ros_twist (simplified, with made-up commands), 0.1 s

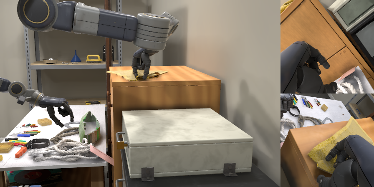R 541 -190 1071, -1 5 -100, 17 98 5, 18, tips 15 25 124, 14 74 125, 7 43 74, -10 41 66, -21 39 60. L 360 66 873, 30 -32 -90, -60 67 -44, 18, tips 15 -24 124, 15 -70 125, 6 -43 74, -9 -40 66, -22 -39 60. Camera -420 -944 1236, 77 61 -19, 62 -79 0

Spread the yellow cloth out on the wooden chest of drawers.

right_twist: {linear: {x: 0.000, y: 0.000, z: 0.000}, angular: {x: 0.00, y: 0.00, z: 0.00}}
right_gripper: {position: 0.018}
right_thumb: {thumb_x: 0.000, thumb_y: 0.000, thumb_z: 0.000}
right_index: {index_x: 0.001, index_y: -0.028, index_z: -0.001}
right_middle: {middle_x: 0.000, middle_y: 0.000, middle_z: 0.000}
right_ring: {ring_x: 0.000, ring_y: 0.000, ring_z: 0.000}
right_little: {little_x: 0.000, little_y: 0.000, little_z: 0.000}
left_twist: {linear: {x: 0.000, y: 0.000, z: 0.000}, angular: {x: 0.00, y: 0.00, z: 0.00}}
left_gripper: {position: 0.018}
left_thumb: {thumb_x: 0.000, thumb_y: 0.000, thumb_z: 0.000}
left_index: {index_x: 0.000, index_y: 0.000, index_z: 0.000}
left_middle: {middle_x: 0.000, middle_y: 0.000, middle_z: 0.000}
left_ring: {ring_x: 0.000, ring_y: 0.000, ring_z: 0.000}
left_little: {little_x: 0.000, little_y: 0.000, little_z: 0.000}
